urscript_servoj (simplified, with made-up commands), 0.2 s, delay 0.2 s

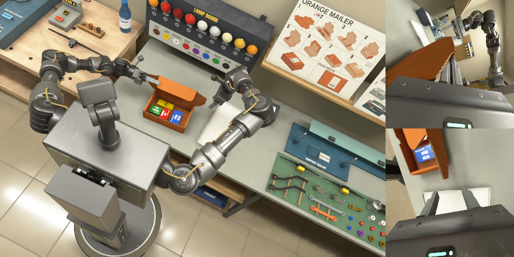R joints 108 27 -128 79 -52 32 -124, 608 -241 178, -5 26 -96, 100 2 -5, 55. L joints 62 38 -90 85 2 42 -62, 562 56 192, 3 -100 1, -57 -1 82, 2. Torso joints 762. Base. Camera -244 -242 1369, 48 3 -88, 38 -91 18
right: servoj([1.8764, 0.4763, -2.2271, 1.3756, -0.9110, 0.5609, -2.1655])
right: rq_move(128)
left: servoj([1.0824, 0.6651, -1.5763, 1.4861, 0.0344, 0.7266, -1.0757])
left: rq_move(250)
set_torso([0.762])
set_base([0.000, 0.000, 0.0000])

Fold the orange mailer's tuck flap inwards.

right: servoj([1.8750, 0.4677, -2.2332, 1.3601, -0.9096, 0.5725, -2.1828])
left: servoj([1.0476, 0.6927, -1.4476, 1.5551, -0.1003, 0.6825, -0.4737])
left: rq_move(254)
set_base([0.000, 0.000, 0.0002])
